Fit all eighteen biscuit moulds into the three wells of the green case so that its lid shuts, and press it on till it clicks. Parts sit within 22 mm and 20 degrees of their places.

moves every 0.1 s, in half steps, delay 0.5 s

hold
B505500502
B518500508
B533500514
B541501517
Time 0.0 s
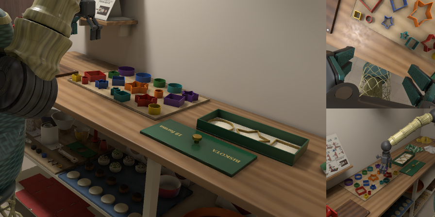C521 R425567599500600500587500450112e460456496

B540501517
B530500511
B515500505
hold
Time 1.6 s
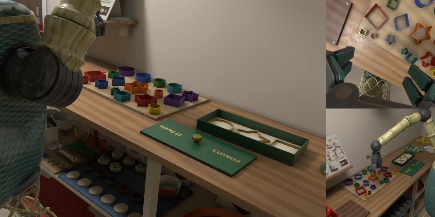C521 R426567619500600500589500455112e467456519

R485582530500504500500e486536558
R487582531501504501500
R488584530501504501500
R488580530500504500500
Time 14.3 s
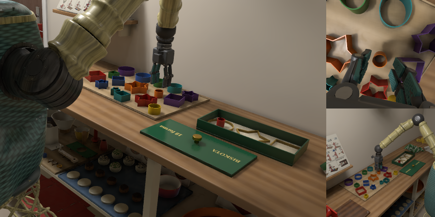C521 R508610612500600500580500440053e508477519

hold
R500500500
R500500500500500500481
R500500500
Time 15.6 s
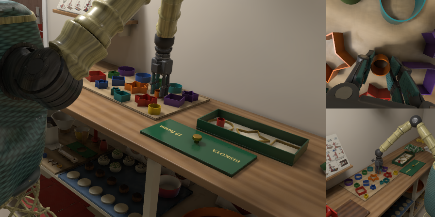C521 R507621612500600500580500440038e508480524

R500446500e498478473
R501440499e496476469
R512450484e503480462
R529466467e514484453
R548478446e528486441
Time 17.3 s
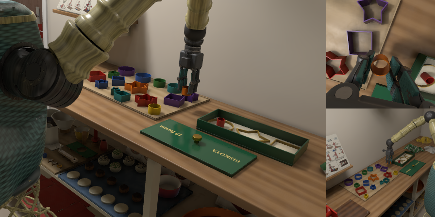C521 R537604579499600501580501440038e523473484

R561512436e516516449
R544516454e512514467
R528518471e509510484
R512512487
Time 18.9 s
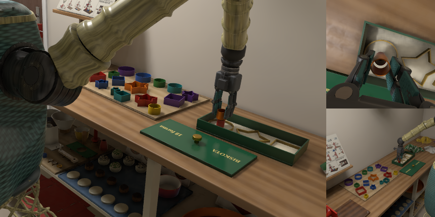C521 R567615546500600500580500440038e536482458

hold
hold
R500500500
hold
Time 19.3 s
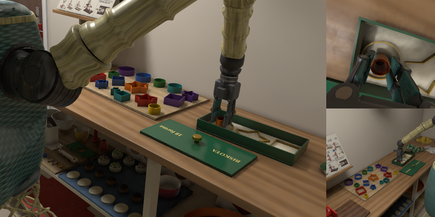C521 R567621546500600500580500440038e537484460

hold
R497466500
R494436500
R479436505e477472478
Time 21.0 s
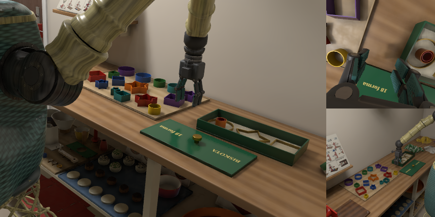C521 R532607556501600500583499444063e521468468

R475512509
hold
hold
R496532502
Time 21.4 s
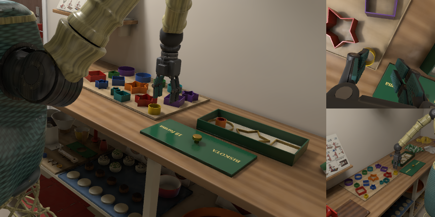C521 R511608562501600500584499446063e512463480

R494560506e507520554
R496556504e507520548
R499530501e503510525
R497510497
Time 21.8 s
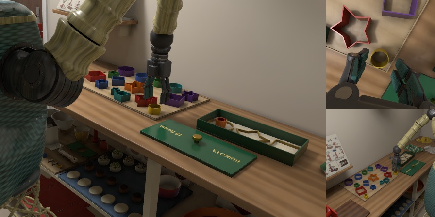C521 R504611564500600499585500447063e510463485

R499502499
hold
R500500500501500499481
hold
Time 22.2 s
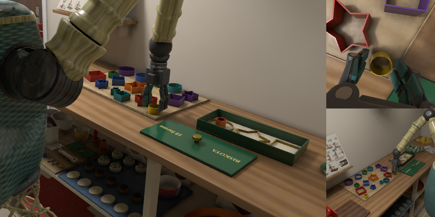C521 R503620565500600499585500447063e511466493

R499498501500500500500
hold
hold
R499500499
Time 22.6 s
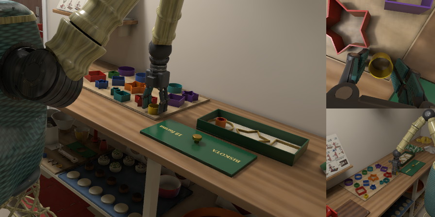C521 R503621565500600500585500447063e511466494

R499500499500500500494
hold
hold
hold
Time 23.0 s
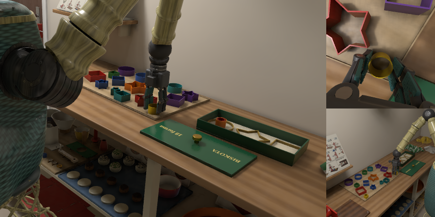C521 R503621565500600500585500447048e511466494

hold
R499484501
R499464501
R499448499
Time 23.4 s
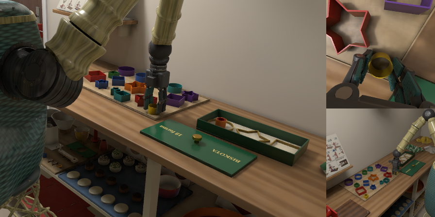C521 R503621565500600500585500447048e511466494

R501442499e501486446
R520452494
R542466488500502500500
R570478478500504500500
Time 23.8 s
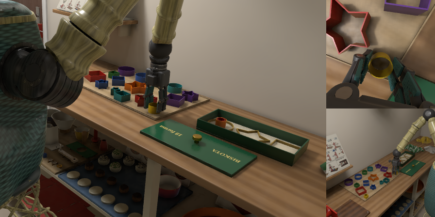C521 R504619565500600500585500447048e511466493

R591486474e539518441
R604492469500504500500e545526441
R608496467499504499500e540526447
R605498468499504499500e536526454
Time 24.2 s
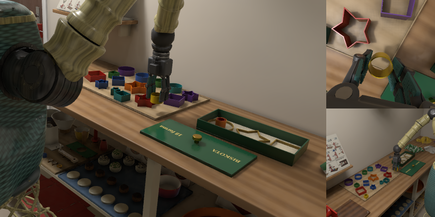C521 R508608563500600501584500446048e512463480

R604498469e533526457
R604502469499504499500e532528461
R607506469e532532467
R600510471500504497500e529530472
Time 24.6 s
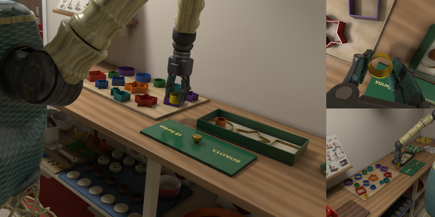C521 R529606557499600501583501444048e521468467

R584514475500504497500e526526481
R562516481e521522492
R539516488499502499500e514516500
R518512495
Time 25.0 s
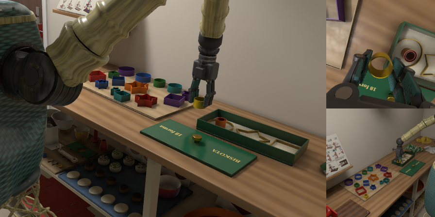C521 R549606551499600500582501442048e527473459

hold
hold
hold
hold
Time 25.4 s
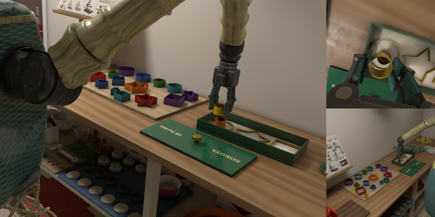C521 R565609546499600500580501441048e533480454

hold
R500518500
R499536499
R500544500
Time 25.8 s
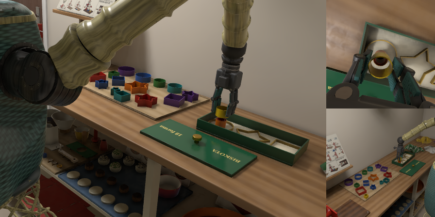C521 R567610546500600500580500440048e534481455

R499538501
R499528501501500499500e510512510
R497520500
R500512500
R500506500500500500513
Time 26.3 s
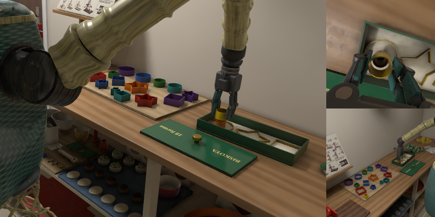C521 R567614546500600500580500440048e535482456

hold
hold
hold
hold
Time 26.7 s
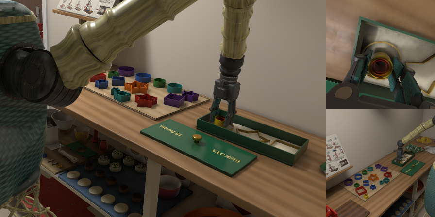C521 R567621546500600500580500440048e538485460

hold
hold
R499466501
R497436503500502500500
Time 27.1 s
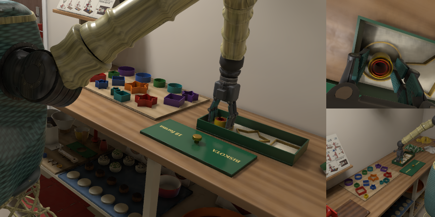C521 R567622546500600500580500440061e538485460

R486436517500510500500e477474492
R477460536500518500512e482480522
R466480562500522500500e479478557
R455488579500524500500e474478580
R446488589500526500500e471480588
R446488592500526500500e468484591
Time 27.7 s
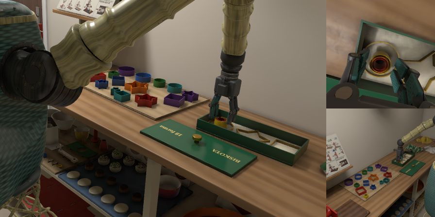C521 R567615546500600500580500440061e535482457

R449490592500526500500e467486590
R447494593501526501500e466490589
R446494592501526501500e464494584
R447496591501528501500e461498585
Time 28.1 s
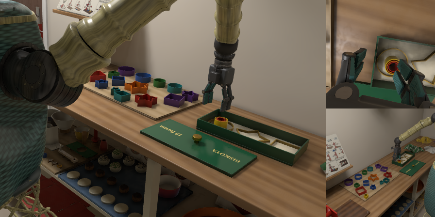C521 R560609558500600500570500428073e530477468

R447496593503528500500e458500585
R447496593501526499500e458502582
R447498591500526500500e457506580
R447498591501526501500e454510578
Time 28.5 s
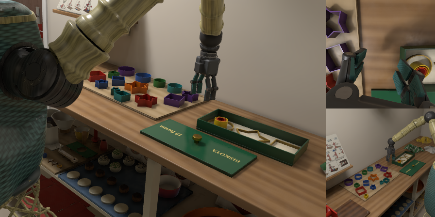C521 R547607580500600500552500415073e521474493

R447498591501526501500e454512575
R446498592503526500500e452516576
R447500593501526499500e451518575
R447504591500526500500
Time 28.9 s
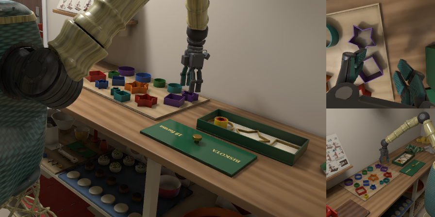C521 R537607598500600500536500407073e514474507

R447506591501526501500
R449508589503526500500
R451508586501526499500
R454510580500526500500
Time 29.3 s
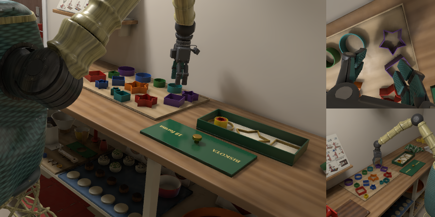C521 R526606618500600500517500401073e503476524

R463514562501520501500
R477518542503516500500e484526532
R489512520
hold
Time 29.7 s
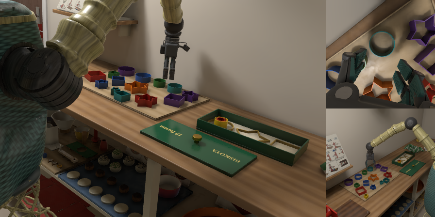C521 R515608637500600500497500400073e492482540

hold
R499500499500500500500
R500506500
R503532497
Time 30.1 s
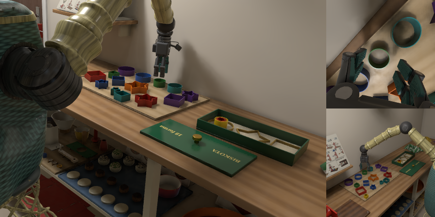C521 R507611651500600500481500402073e484489551

R506556494
R504552496
R503528500
R499510499
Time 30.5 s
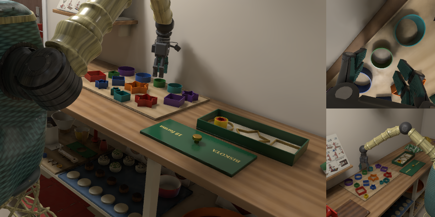C521 R506611652500600500479500402073e484490552

hold
hold
R500500500500500500482
hold
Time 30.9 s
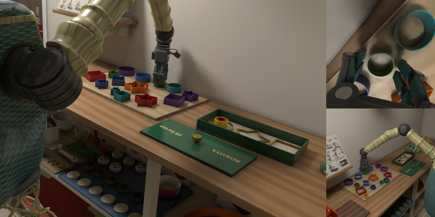C521 R507620651500600500480500402073e485494555

hold
R500498500500500500495
hold
hold
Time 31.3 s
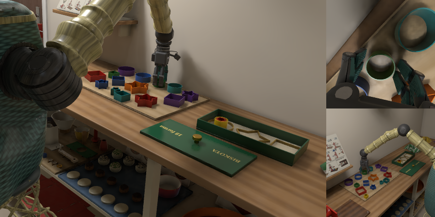C521 R507622651500600500480500402073e485495555

hold
hold
R500484500
R500466500
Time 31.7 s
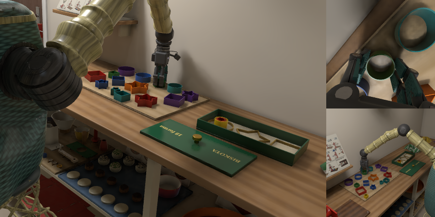C521 R507621651500600500480500402057e485495555

R499446499
R498442496e499472477
R508450483
R522466463
R535478440
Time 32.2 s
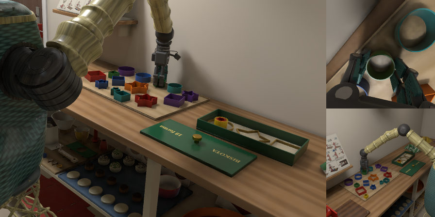C521 R507621651500600500480500402057e485494555

R545486421500502500500
R550490410
R551490408e536464435
R551492408e538468434
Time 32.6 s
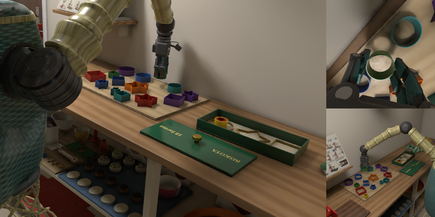C521 R508610650500600500480500402057e485488550

R551494408497502500500e532472437
R553496407
R551496408
R551498408
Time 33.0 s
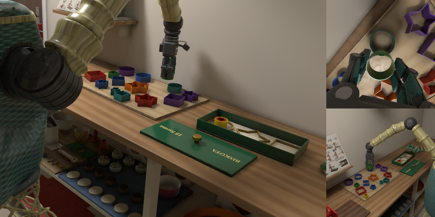C521 R517606634500600501479501402057e490479539

R553498407
R551498408500502500500e532482434
R551500408e534486433
R553502407e529488434
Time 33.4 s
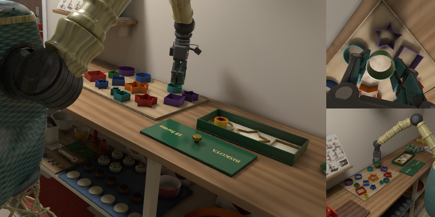C521 R529605612500600501478501402057e499471521

R553502407497502500500e525490436
R551502408e525492436
R551504408e524494437
R551506408e522496436
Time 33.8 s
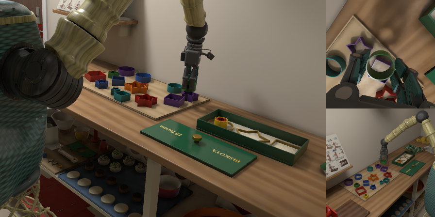C521 R539604594500600501477501403057e504468510

R551508411499502499500e522500439
R547510415
R541510428
R530514445
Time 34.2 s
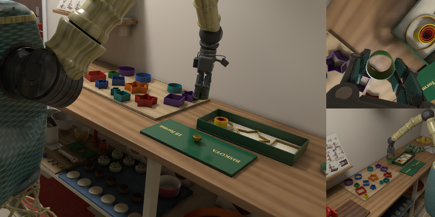C521 R551605574499600501476500403057e510466495

R518514467
R509510484
hold
hold
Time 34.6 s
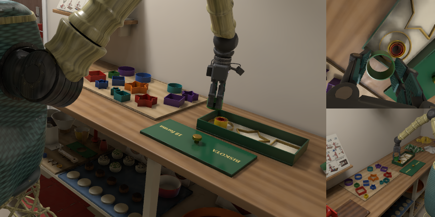C521 R562607554500600501475500403057e515466481

hold
hold
R499520499
R500538497
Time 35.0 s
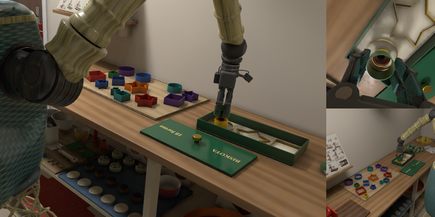C521 R567610546500600500475500403057e518467477

R501544499e522520512
R500538500
R499528499
R497520500
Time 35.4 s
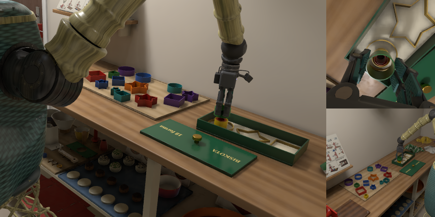C521 R567610546500600500475500403057e518467478

R499512501
R499506501500500500514
R500502500
hold
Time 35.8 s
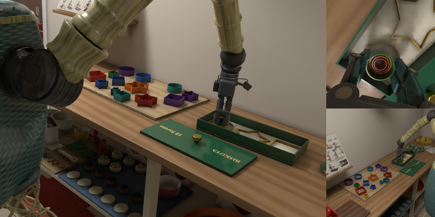C521 R567619545500600500476500403057e522471481

hold
hold
hold
R499468501
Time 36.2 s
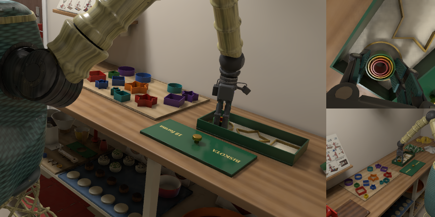C521 R567621546500600500476500403059e523472482

R497438503
R489438517
R478460537500500500512e482488508
R471478566e484496532
R465486583e483500553
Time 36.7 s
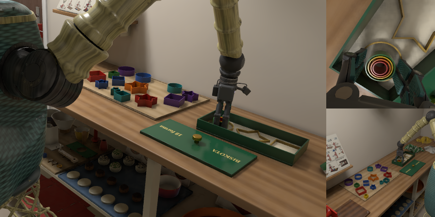C521 R567622546500600500476500403071e523472482

R459486593e480500564
R453488599e478504567
R453492596e478506567
R456496596e479510566
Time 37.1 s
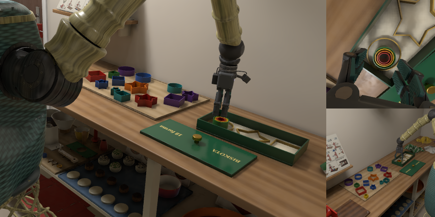C521 R565611550500600500476500403071e518467480

R457494597e479512566
R456496596e478514564
R453496596e478516564
R454498597
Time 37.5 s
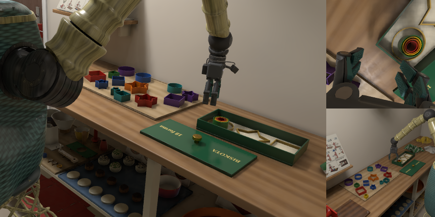C521 R555608571500600499475499403083e512468497

R456500596
R456502596
R456504596
R456506596e478534561
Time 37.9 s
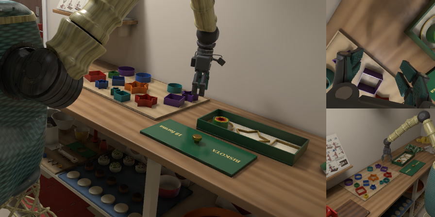C521 R547607589500600499475499403083e508470508

R457510594e479536560
R460512586e479536557
R471516566
R478518543
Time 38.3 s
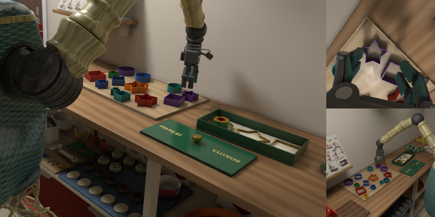C521 R537607610500600499475499403083e502475523

R491512521
hold
hold
hold
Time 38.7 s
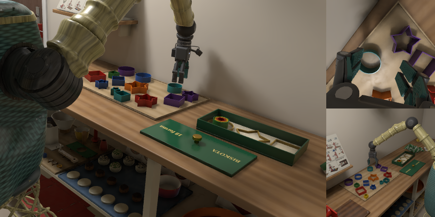C521 R528609630500600499475499403083e497483537

R500528500
R500556500
R500554500
R501532499
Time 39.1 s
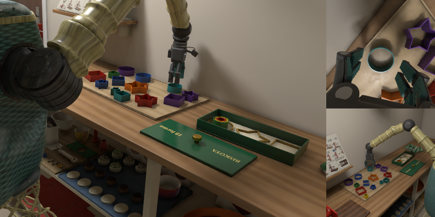C521 R526612637500600500475500403083e495486542

R500510497
hold
hold
R500500500500500500481
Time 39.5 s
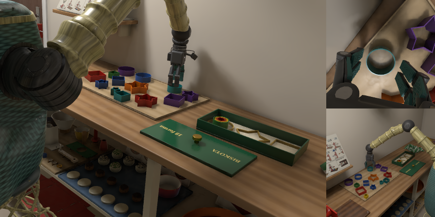C521 R526619637500600500476500403083e496490545

hold
hold
hold
hold
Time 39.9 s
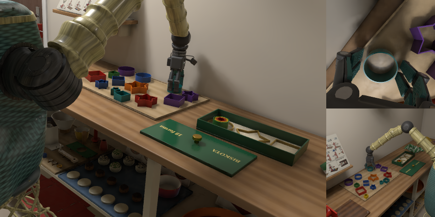C521 R526622636500600500476500403083e496491546

R499500499500500500496
hold
R499500501
hold
